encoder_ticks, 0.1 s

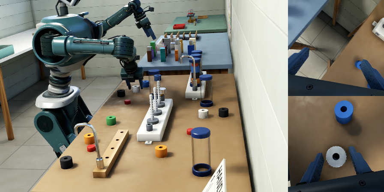R joints 87 5 -110 107 -110 43 20, 309 147 28, 0 50 -87, 100 0 0, 54. L joints 139 105 -111 121 -104 101 39, 345 504 233, 37 18 -91, 44 -90 0, 110. Torso joints 415. Base. Camera 753 -1750 588, -20 93 -30, 98 18 -8
3038,2104,794,3268,796,2533,2277,54,3630,3247,782,3427,868,3192,2492,110,415,0,0,2048

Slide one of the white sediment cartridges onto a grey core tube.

3030,2102,787,3262,786,2529,2278,54,3631,3246,783,3426,869,3192,2492,110,415,0,0,2048
